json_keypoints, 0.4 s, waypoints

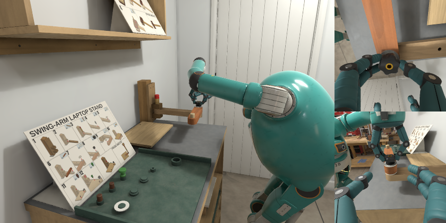R 489 -228 180, -12 98 -17, 99 12 0, 70, tips 0 -44 145, 12 42 147, -12 43 147. L 476 -111 174, 1 1 -100, 100 -5 1, 31, tips 0 24 145, 12 -23 146, -12 -25 146. Base. Camera 39 1124 510, 45 -85 -29, -89 -46 -3
{"right": {"points": [503.3, -345.1, 200.3, 444.2, -233.1, 180.5, 533.2, -222.1, 180.2], "thumb": [0.0, -44.1, 145.2], "index": [11.5, 42.4, 146.8], "middle": [-11.5, 42.8, 146.5]}, "left": {"points": [474.0, -112.7, 294.1, 501.1, -112.2, 174.5, 450.3, -109.7, 173.8], "thumb": [0.0, 24.1, 144.8], "index": [11.5, -23.1, 145.8], "middle": [-11.5, -24.7, 145.9]}, "base": [0.0, 0.0, 0.000]}

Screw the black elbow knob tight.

{"right": {"points": [503.2, -344.9, 200.4, 443.9, -232.9, 180.7, 533.3, -221.9, 180.4], "thumb": [0.0, -44.3, 145.2], "index": [11.5, 42.7, 146.8], "middle": [-11.5, 43.2, 146.4]}, "left": {"points": [474.5, -112.6, 295.1, 496.8, -111.5, 175.6, 458.8, -109.9, 174.6], "thumb": [0.0, 25.1, 144.9], "index": [11.5, -24.2, 145.9], "middle": [-11.5, -25.8, 146.0]}, "base": [-0.3, -0.1, 0.000]}
